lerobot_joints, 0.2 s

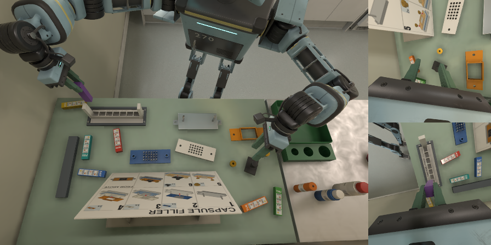R joints 135 41 -89 51 -72 110 -93, 598 -372 238, -10 24 -97, 94 33 -1, 19. L joints 107 52 -58 102 -104 89 -45, 590 273 176, 42 -17 -89, -91 -3 -42, 46. Torso joints 395. Base. Camera 849 62 799, -40 -8 -91, -32 94 6
{"right_j1.pos": 134.8, "right_j2.pos": 41.0, "right_j3.pos": -89.1, "right_j4.pos": 51.2, "right_j5.pos": -71.6, "right_j6.pos": 109.7, "right_j7.pos": -93.5, "right_grip.pos": 17, "left_j1.pos": 106.9, "left_j2.pos": 51.6, "left_j3.pos": -58.4, "left_j4.pos": 101.7, "left_j5.pos": -103.5, "left_j6.pos": 89.2, "left_j7.pos": -45.3, "left_grip.pos": 42, "t1.pos": 394.8, "forward.pos": 0.0, "left.pos": 0.0, "turn_left.pos": 0.0}

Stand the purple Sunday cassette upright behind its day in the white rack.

{"right_j1.pos": 133.7, "right_j2.pos": 42.2, "right_j3.pos": -89.1, "right_j4.pos": 53.5, "right_j5.pos": -72.4, "right_j6.pos": 108.1, "right_j7.pos": -95.1, "right_grip.pos": 13, "left_j1.pos": 105.5, "left_j2.pos": 51.7, "left_j3.pos": -58.1, "left_j4.pos": 93.2, "left_j5.pos": -105.1, "left_j6.pos": 88.9, "left_j7.pos": -36.4, "left_grip.pos": 42, "t1.pos": 394.8, "forward.pos": 0.0, "left.pos": -0.2, "turn_left.pos": 0.0}
